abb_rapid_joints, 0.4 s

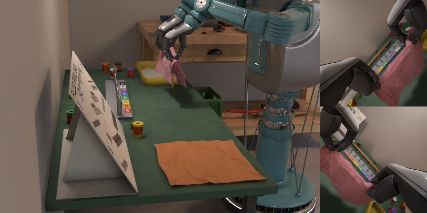R joints 96 2 -77 84 48 -90 70, 568 67 191, 0 0 -100, 99 10 0, 2, tips 15 39 122, 21 54 124, 4 58 124. L joints 96 55 -77 109 64 -73 46, 573 232 191, 0 0 -100, -98 17 0, 0, tips 17 -39 123, 21 -54 125, 4 -55 125. Torso joints 232. Base. Camera 898 1695 535, -17 -92 -34, -98 18 3
T_ROB_R: MoveAbsJ [96.4,2.1,-77.2,83.6,48.2,-90.3,70.4], vmax, fine, tool0;
T_ROB_R: g_MoveTo 2.5;
T_ROB_R: Set_thumb [15.5,38.9,122.0];
T_ROB_R: Set_index [21.1,54.5,123.7];
T_ROB_R: Set_middle [4.4,58.3,123.7];
T_ROB_L: MoveAbsJ [96.4,54.5,-77.1,108.8,64.1,-72.7,45.8], vmax, fine, tool0;
T_ROB_L: g_MoveTo 0.3;
T_ROB_L: Set_thumb [16.6,-38.9,122.9];
T_ROB_L: Set_index [21.4,-53.8,124.7];
T_ROB_L: Set_middle [3.7,-54.7,125.2];
Set_torso [231.9];
Set_base [0.0,0.0,0.0];

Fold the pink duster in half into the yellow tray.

T_ROB_R: MoveAbsJ [96.2,3.5,-77.0,85.8,48.3,-90.9,70.9], vmax, fine, tool0;
T_ROB_R: g_MoveTo 0.0;
T_ROB_R: Set_thumb [15.6,41.4,121.3];
T_ROB_R: Set_index [20.8,52.7,123.5];
T_ROB_R: Set_middle [4.4,58.1,123.7];
T_ROB_L: MoveAbsJ [96.4,53.9,-77.1,109.7,63.5,-73.4,47.2], vmax, fine, tool0;
T_ROB_L: g_MoveTo 0.0;
T_ROB_L: Set_thumb [16.1,-43.9,121.3];
T_ROB_L: Set_index [21.0,-49.3,122.9];
T_ROB_L: Set_middle [3.8,-53.6,124.2];
Set_base [0.0,0.2,0.0];
